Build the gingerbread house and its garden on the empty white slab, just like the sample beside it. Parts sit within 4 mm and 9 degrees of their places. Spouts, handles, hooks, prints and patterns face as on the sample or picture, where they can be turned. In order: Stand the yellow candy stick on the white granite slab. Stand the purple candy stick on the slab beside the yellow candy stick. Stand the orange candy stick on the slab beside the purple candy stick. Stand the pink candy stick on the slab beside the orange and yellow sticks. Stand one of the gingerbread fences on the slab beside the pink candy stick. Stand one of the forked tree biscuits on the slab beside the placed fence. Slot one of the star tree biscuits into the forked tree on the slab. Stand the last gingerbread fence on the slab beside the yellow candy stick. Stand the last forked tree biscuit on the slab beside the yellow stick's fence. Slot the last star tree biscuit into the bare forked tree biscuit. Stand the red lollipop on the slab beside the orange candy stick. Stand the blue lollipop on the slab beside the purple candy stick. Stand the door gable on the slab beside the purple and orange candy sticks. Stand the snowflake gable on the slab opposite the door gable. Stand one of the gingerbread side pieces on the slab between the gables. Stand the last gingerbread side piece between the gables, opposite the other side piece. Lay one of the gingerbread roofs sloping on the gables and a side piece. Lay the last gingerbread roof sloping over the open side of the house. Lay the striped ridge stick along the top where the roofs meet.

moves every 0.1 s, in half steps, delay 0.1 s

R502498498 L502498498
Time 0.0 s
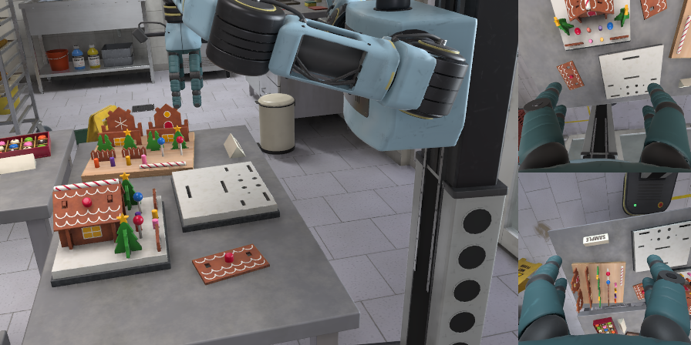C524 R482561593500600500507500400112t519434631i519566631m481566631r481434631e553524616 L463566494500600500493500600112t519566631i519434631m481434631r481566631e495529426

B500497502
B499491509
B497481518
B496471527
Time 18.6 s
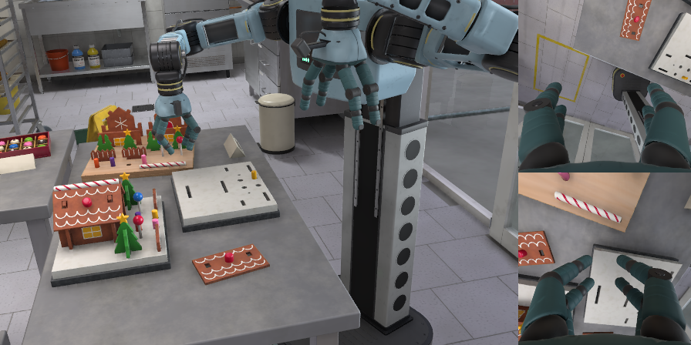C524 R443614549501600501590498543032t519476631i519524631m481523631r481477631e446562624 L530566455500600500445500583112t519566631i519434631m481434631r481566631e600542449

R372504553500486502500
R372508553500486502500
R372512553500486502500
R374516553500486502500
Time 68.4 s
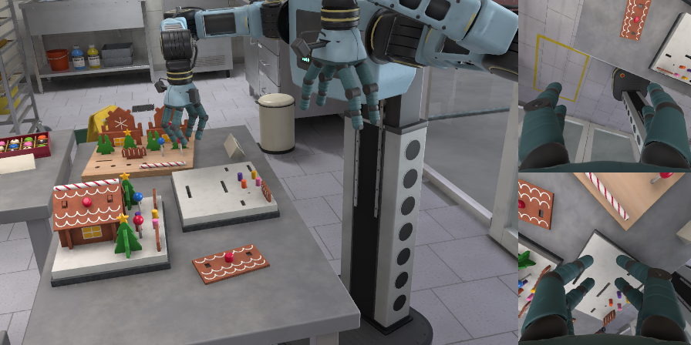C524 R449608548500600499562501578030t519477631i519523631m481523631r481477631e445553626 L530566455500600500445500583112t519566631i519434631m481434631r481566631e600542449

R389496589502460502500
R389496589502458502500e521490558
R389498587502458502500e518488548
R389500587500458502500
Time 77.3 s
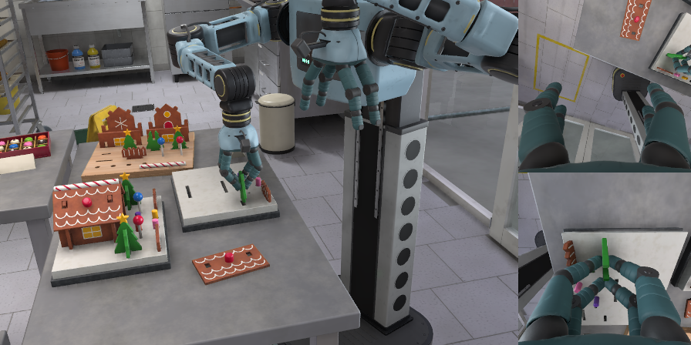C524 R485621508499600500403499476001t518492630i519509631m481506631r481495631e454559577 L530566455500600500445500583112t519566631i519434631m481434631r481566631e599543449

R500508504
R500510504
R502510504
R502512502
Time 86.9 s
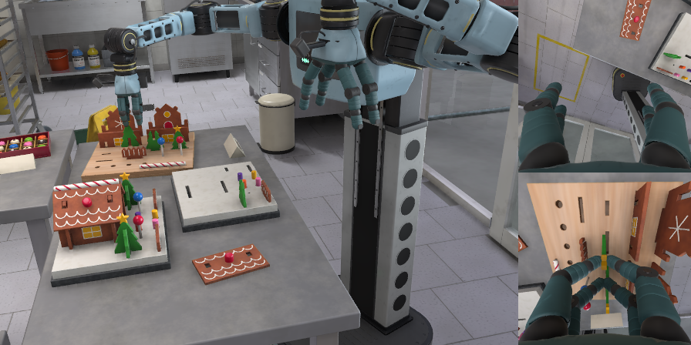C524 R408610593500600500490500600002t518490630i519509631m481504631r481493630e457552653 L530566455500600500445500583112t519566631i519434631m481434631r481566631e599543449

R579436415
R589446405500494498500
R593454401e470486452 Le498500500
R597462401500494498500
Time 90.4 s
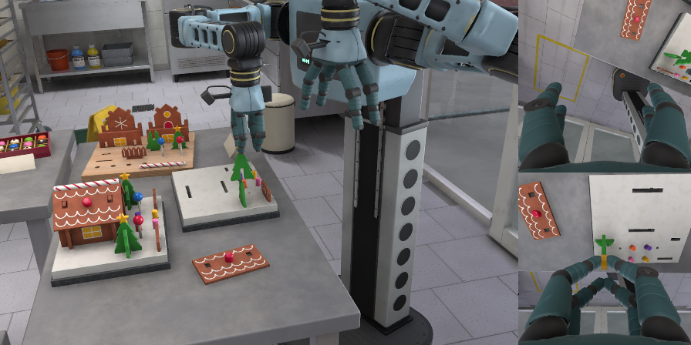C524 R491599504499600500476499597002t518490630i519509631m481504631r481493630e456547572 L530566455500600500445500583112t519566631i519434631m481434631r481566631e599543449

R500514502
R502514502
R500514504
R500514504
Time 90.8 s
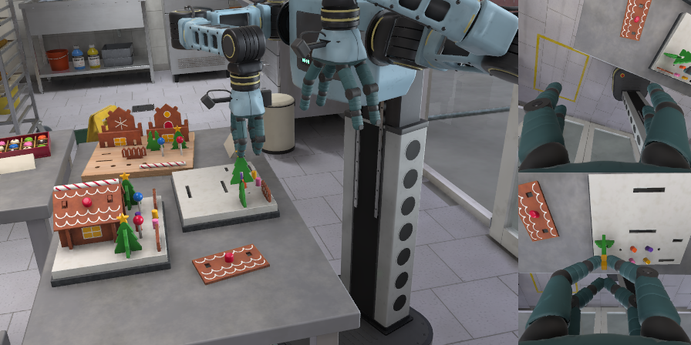C524 R490601504499600500476499597002t518490630i519509631m481504631r481493630e456548572 L530566455500600500445500583112t519566631i519434631m481434631r481566631e599543449

R500514504
R500514502
R500512502
R500512502t500511496i500481490
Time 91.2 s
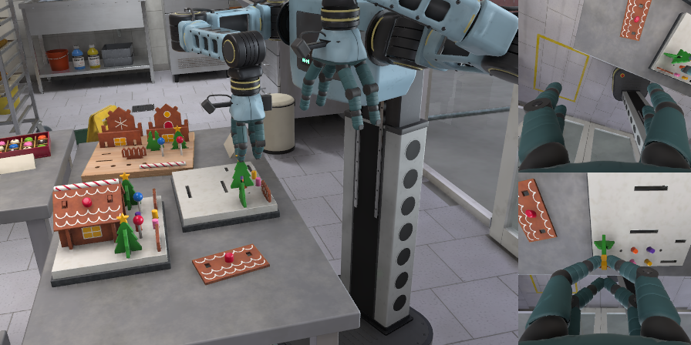C524 R490604504499600501476499597002t518490630i519509631m481504631r481493630e456549572 L530566455500600500445500583112t519566631i519434631m481434631r481566631e599543449

R502512504
R502514504
R502514504
R500514502
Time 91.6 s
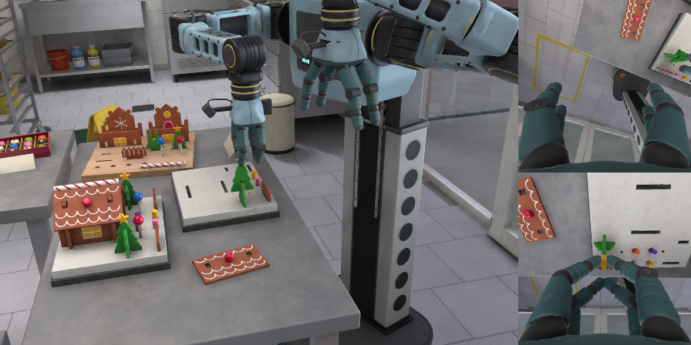C524 R490606504499600500476499597002t518490631i519508631m481504631r481493630e456550572 L530566455500600500445500583112t519566631i519434631m481434631r481566631e599543449

R500514502
R500514502
R500514502
R500514502
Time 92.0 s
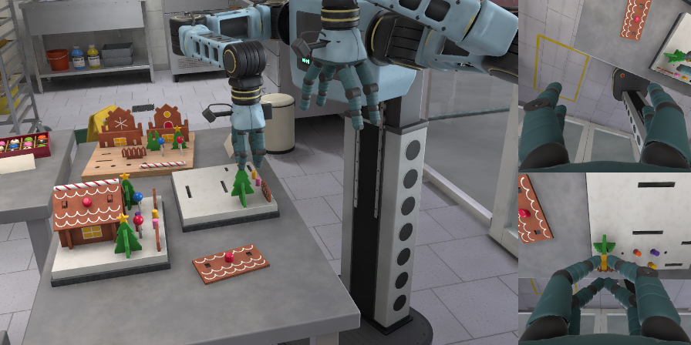C524 R490609504499600501476499597002t518490631i519508631m481504631r481493630e456551572 L530566455500600500445500583112t519566631i519434631m481434631r481566631e599543449

R500514504
R502514504
R502514504
R500512504
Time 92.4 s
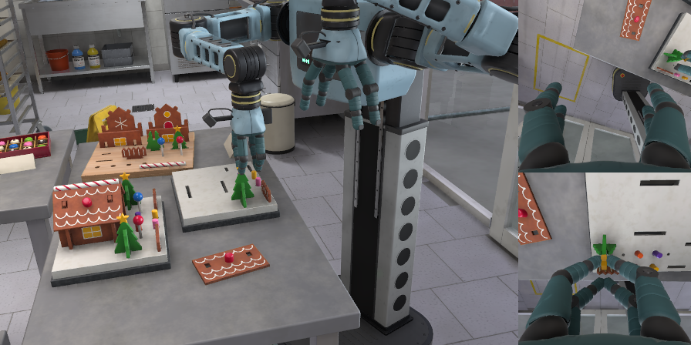C524 R490611504499600500476499597002t518490631i519508631m481504631r481493630e456552572 L530566455500600500445500583112t519566631i519434631m481434631r481566631e599543449

R500512502
R500510502
hold
hold
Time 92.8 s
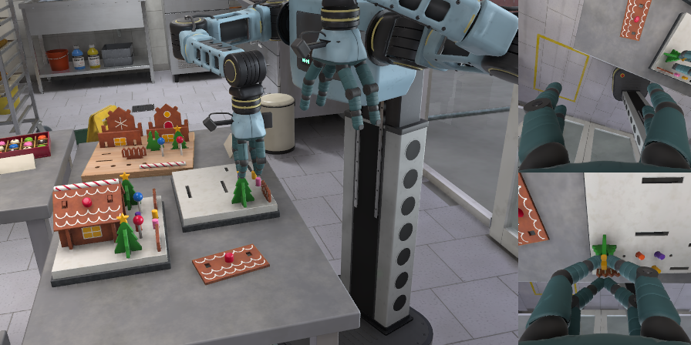C524 R490613504499600501476499597002t518490631i519508631m481504631r481493630e456553572 L530566455500600500445500583112t519566631i519434631m481434631r481566631e599543449

hold
Rt500506498i500490496m500490496r500509496
Rt500501500i500499500m500499500r500499500
Rt500498500i500502500m500502500r500498500
Rt500496500i500504500m500504500r500496500
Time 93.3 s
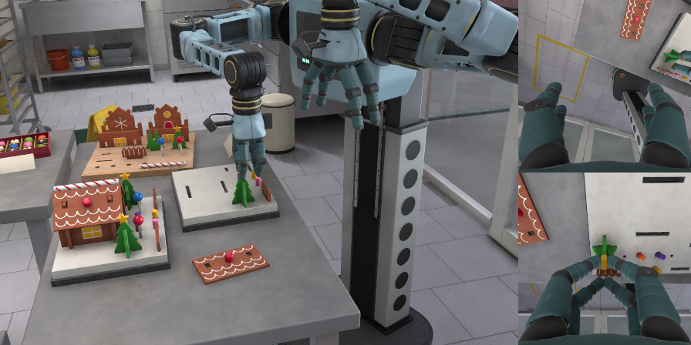C524 R490613504499600500476499597004t518490631i519510631m481505631r481492631e457554572 L530566455500600500445500583112t519566631i519434631m481434631r481566631e599543449

Rt500489500i500510500m500514500r500490500
Rt500490500i500510500r500490500
Rt500495500i500507500
Ri500502500r500496500
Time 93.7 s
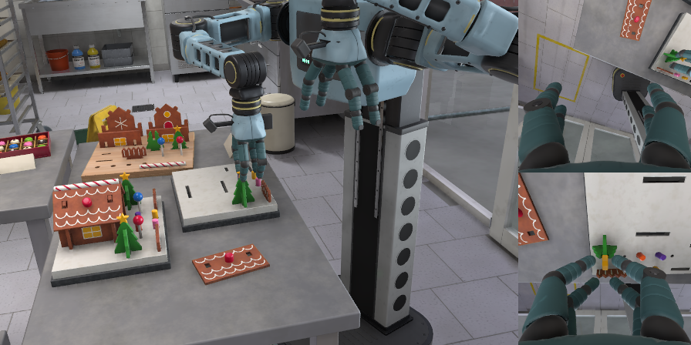C524 R490614504499600501476499597023t518480631i519519631m481517631r481483631e457554572 L530566455500600500445500583112t519566631i519434631m481434631r481566631e599543449

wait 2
R500496502
R500492502
R500482504
R502472504
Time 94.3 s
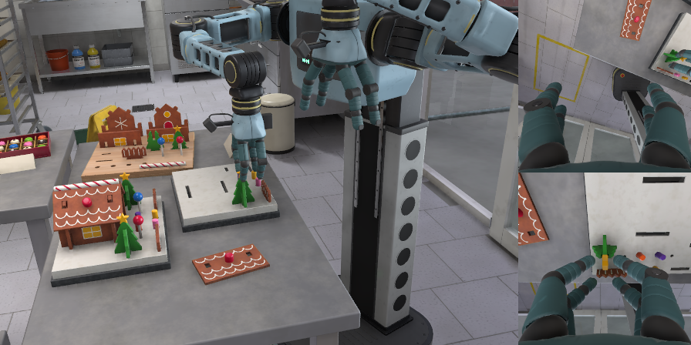C524 R490613504499600501476499597023t518480631i519519631m481519631r481481631e457553572 L530566455500600500445500583112t519566631i519434631m481434631r481566631e599543449

R502456504
R502442502
R494438508
R480442520
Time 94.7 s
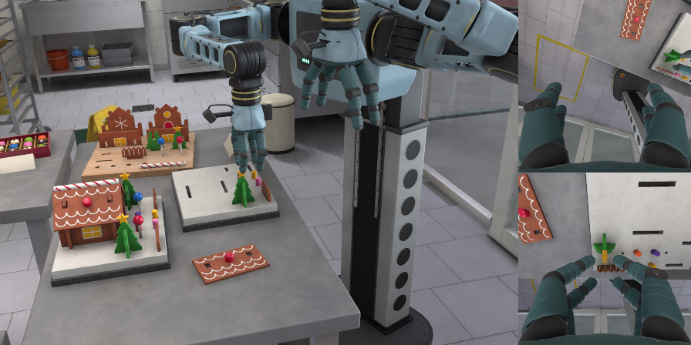C524 R491607504499600500476499597023t518480631i519519631m481519631r481480631e456551572 L530566455500600500445500583112t519566631i519434631m481434631r481566631e599543449

R458454542500502500500
R433466567
R413476587500504500500
R403486597500504500500
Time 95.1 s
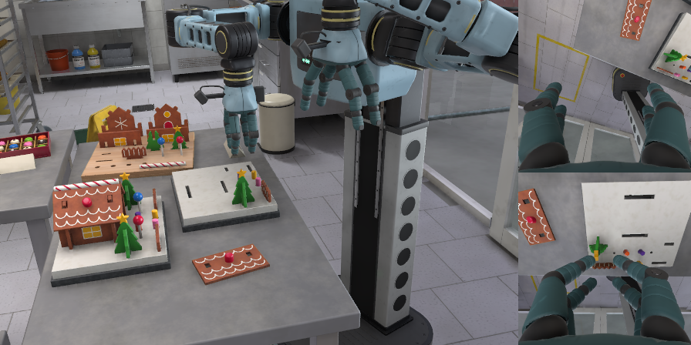C524 R485599509499600500477500597023t518480631i519519631m481519631r481480631e453547578 L530566455500600500445500583112t519566631i519434631m481434631r481566631e599543449

R399492601500506500500
R397498601
R397502603502504500500
R397506603502504500500
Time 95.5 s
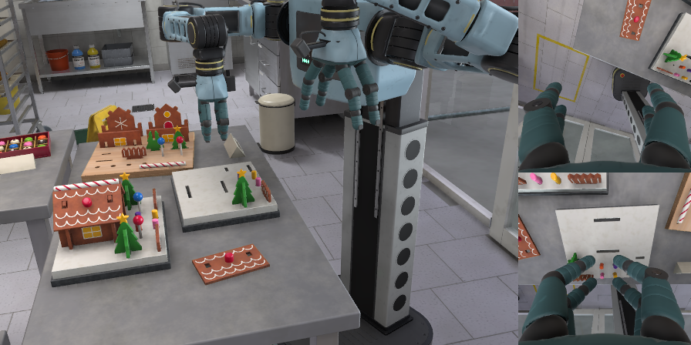C524 R469597524499600499479501598023t518480631i519519631m481519631r481480631e445547597 L530566455500600500445500583112t519566631i519434631m481434631r481566631e599543449

R397510603502506500500
R397512603502506500500
R395514603502506500500
R397516603e515506598
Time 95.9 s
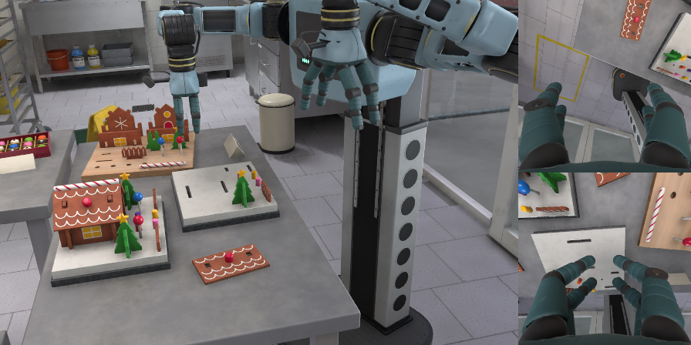C524 R452599540499600499482501598023t518480631i519519631m481519631r481480631e444549616 L530566455500600500445500583112t519566631i519434631m481434631r481566631e600543449

R397520601500504500500e521504594
R399524601500504500500e523504584
R399528599500506502500
R399532599502506502500
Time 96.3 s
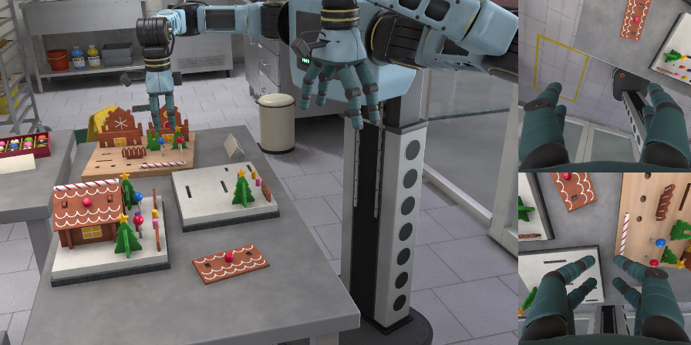C524 R436602556500600499484501599023t518480631i519519631m481519631r481480631e447550632 L530566455500600500445500583112t519566631i519434631m481434631r481566631e599543449

R401538597502506502500
R405546595
R413556589500504500500
R425566577500504502500
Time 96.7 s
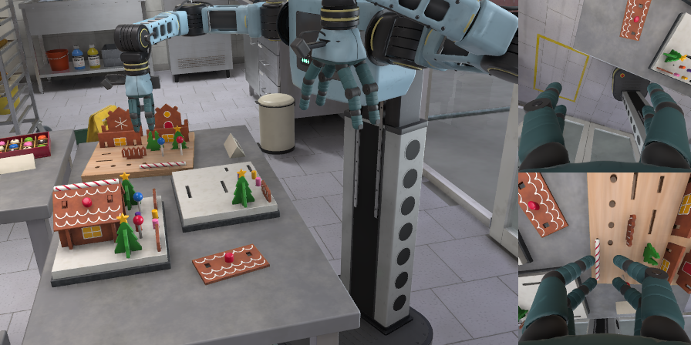C524 R419607572500600500488500599023t518480631i519519631m481519631r481480631e450552642 L530566455500600500445500583112t519566631i519434631m481434631r481566631e599543449

R445568557500504502500
R466562532
R486546514
R498530504
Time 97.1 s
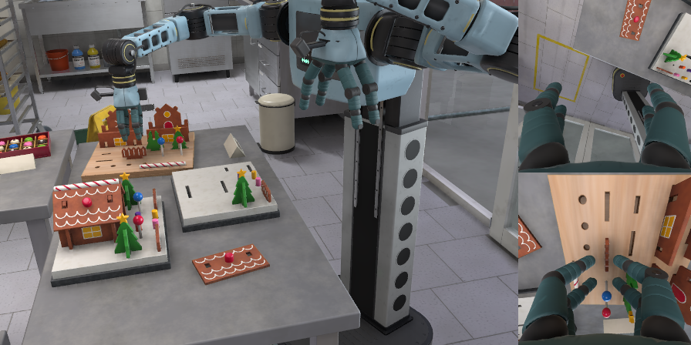C524 R409618582500600499490501599023t518480631i519519631m481519631r481480631e452554645 L530566455500600500445500583112t519566631i519434631m481434631r481566631e599543449

hold
R502506500
hold
hold
